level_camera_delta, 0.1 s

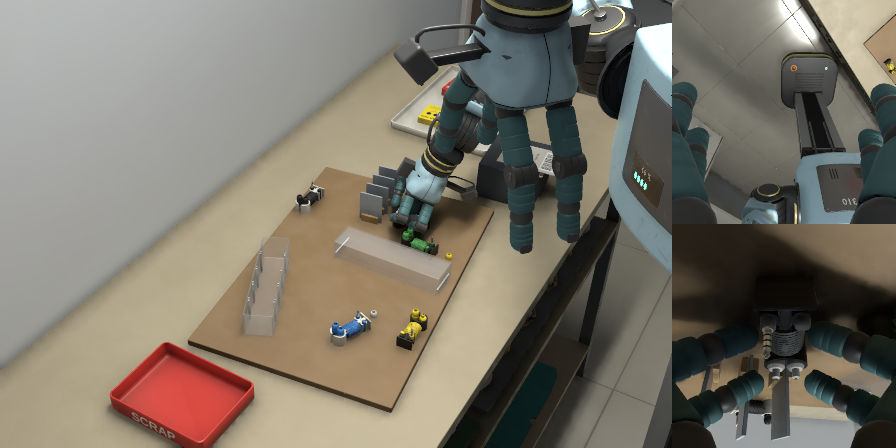R 113 1022 1323, -42 91 3, -9 -1 -100, 27, tips 18 -22 109, 19 21 109, -19 21 109, -19 -21 109. L 126 406 579, 0 100 0, -32 0 95, 112, tips 19 66 131, 19 -66 131, -19 -66 131, -19 66 131. Base. Camera 1040, 0 61 79, 100 0 0

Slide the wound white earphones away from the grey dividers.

R500500500500500500490t500505500i500495500m500495500r500505500 B500500500
